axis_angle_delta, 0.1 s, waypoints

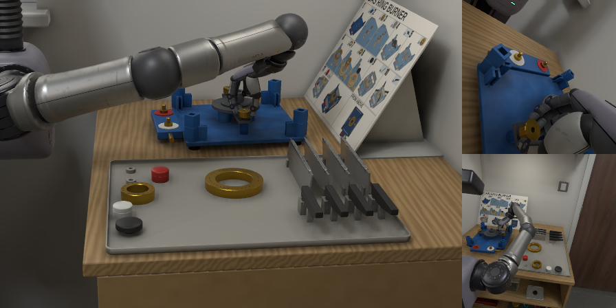R 517 -32 70, 0 0 -100, -64 76 0, 22, tips 13 21 104, 20 56 105, 5 56 105, -8 34 55. Base. Camera 290 -1520 549, 12 93 -36, 99 -13 2

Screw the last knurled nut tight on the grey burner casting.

position: 0.0 0.0 0.0; rotation: 0.04 0.04 -1.00 0.5; gripper: 2.1; thumb: 0.0 0.1 0.0; index: 0.0 -0.1 0.0; middle: 0.0 -0.2 0.0; ring: 0.0 0.0 0.0
